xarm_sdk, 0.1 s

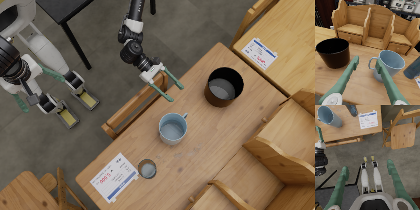R 433 -23 500, 0 0 -100, 0 -100 0, 124. L 658 354 193, 92 12 -38, 12 -99 -1, 56. Camera 882 36 1278, -21 20 -96, 70 71 -1
right.set_servo_cartesian([433.1, -23.4, 499.7, 180.0, 0.0, 0.0])
right.set_gripper_position(850)
left.set_servo_cartesian([658.4, 354.4, 193.1, -177.9, -67.4, 4.9])
left.set_gripper_position(384)

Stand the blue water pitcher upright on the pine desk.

finish()
